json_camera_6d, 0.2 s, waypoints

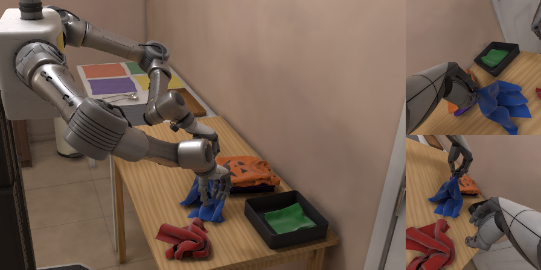R 24 188 1398, -5 89 46, 60 -34 72, 35, tips 14 25 134, 25 76 135, 7 77 135, -11 77 131. L 9 84 1614, 2 90 45, -100 6 -8, 0, tips 18 -47 132, 24 -60 135, 6 -61 135, -11 -58 131. Base. Camera 1747, 4 -90 -44
{"right": {"position": [0.024, 0.188, 1.398], "rotation": [-0.795, -0.316, 0.517, 0.604, -0.338, 0.722], "gripper": 0.035, "thumb": [0.014, 0.025, 0.134], "index": [0.025, 0.076, 0.135], "middle": [0.007, 0.077, 0.135], "ring": [-0.011, 0.077, 0.131]}, "left": {"position": [0.009, 0.084, 1.614], "rotation": [0.095, 0.442, -0.892, -0.995, 0.056, -0.078], "gripper": 0.000, "thumb": [0.018, -0.047, 0.132], "index": [0.024, -0.060, 0.135], "middle": [0.006, -0.061, 0.135], "ring": [-0.011, -0.058, 0.131]}, "base": [0.000, 0.000, 0.000]}

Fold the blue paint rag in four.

{"right": {"position": [0.020, 0.185, 1.411], "rotation": [-0.772, -0.361, 0.524, 0.632, -0.337, 0.698], "gripper": 0.035, "thumb": [0.014, 0.025, 0.134], "index": [0.025, 0.076, 0.135], "middle": [0.007, 0.077, 0.135], "ring": [-0.011, 0.077, 0.131]}, "left": {"position": [-0.001, 0.060, 1.617], "rotation": [0.077, 0.445, -0.892, -0.997, 0.058, -0.058], "gripper": 0.000, "thumb": [0.019, -0.059, 0.127], "index": [0.023, -0.052, 0.132], "middle": [0.006, -0.057, 0.133], "ring": [-0.012, -0.058, 0.131]}, "base": [0.000, 0.000, 0.000]}
